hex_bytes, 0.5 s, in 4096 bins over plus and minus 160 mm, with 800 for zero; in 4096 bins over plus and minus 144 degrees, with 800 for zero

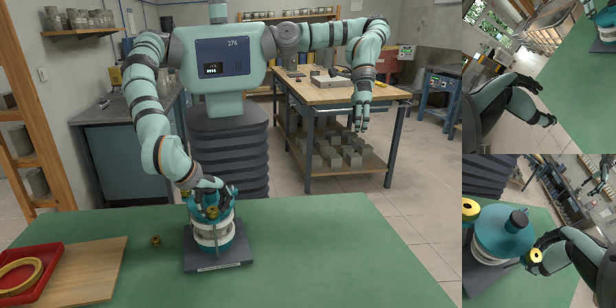R -68 398 552, -1 100 0, 87 1 49, 31, tips 13 18 105, 20 61 105, 6 61 105. L 329 272 736, 0 100 0, 18 0 98, 56, tips 13 -5 105, 21 -73 106, 6 -73 105. Base. Camera 574, -3 42 91, 100 7 0

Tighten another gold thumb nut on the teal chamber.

80A7F9811800800800A088008008008008008008008008007FD7FC8028008008004DE800800800800800800800800800800800800
